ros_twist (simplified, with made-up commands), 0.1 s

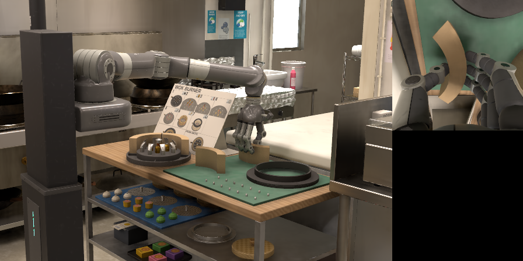R 747 11 75, -4 0 -100, -100 -9 4, 29, tips 0 -27 176, 30 22 179, 0 26 179, -30 22 179. Camera -743 -1751 632, 56 80 -21, 82 -57 1

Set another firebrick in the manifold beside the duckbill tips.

twist: {linear: {x: 0.000, y: 0.000, z: 0.000}, angular: {x: 0.00, y: 0.00, z: 0.00}}
gripper: {position: 0.013}
thumb: {thumb_x: 0.000, thumb_y: 0.106, thumb_z: -0.037}
index: {index_x: 0.000, index_y: -0.033, index_z: -0.016}
middle: {middle_x: 0.000, middle_y: -0.074, middle_z: -0.018}
ring: {ring_x: 0.000, ring_y: -0.056, ring_z: -0.013}
